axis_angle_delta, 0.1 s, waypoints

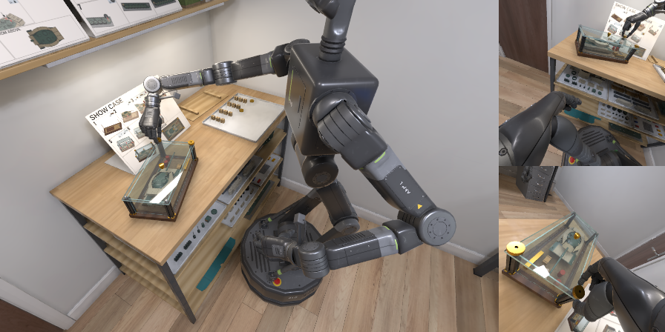R 594 -209 127, 3 4 -100, 19 98 4, 17, tips 12 24 124, 18 67 125, 7 45 69, -10 41 62, -22 41 55. L 153 258 54, -21 -72 -66, -97 9 21, 96, tips 15 12 123, 21 -106 124, 4 -106 125, -13 -107 122, -28 -104 102. Base. Camera 286 685 804, -8 -71 -70, -99 10 1

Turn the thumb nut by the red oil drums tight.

right position: 0.0 0.0 0.1; gripper: 0.1; thumb: -1.0 1.3 0.0; index: 1.0 -1.3 -0.1; middle: 0.0 0.0 -0.1; ring: 0.0 0.0 0.0; little: 0.1 0.0 -0.1
left position: 0.0 0.0 0.0; rotation: 0.64 -0.77 -0.03 0.3
base: 0.0 0.0 0.0
